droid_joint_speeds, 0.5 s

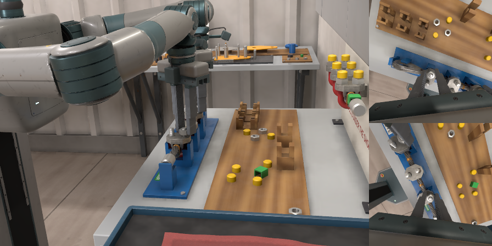R joints 94 25 -84 108 -84 97 -157, 542 -62 97, 0 0 -100, 88 -48 0, 27. L joints 98 34 -88 114 -82 93 -68, 534 125 96, 0 0 -100, 53 -85 0, 31. Torso joints 613. Camera 818 -1006 447, -27 91 -33, 96 26 -6

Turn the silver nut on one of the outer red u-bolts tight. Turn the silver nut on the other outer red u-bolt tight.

[0.06, 0.02, -0.09, 0.00, 0.03, -0.07, 2.04, 1.00, -0.06, -0.02, 0.07, 0.00, -0.03, 0.05, -1.53, 1.00, 0.000]
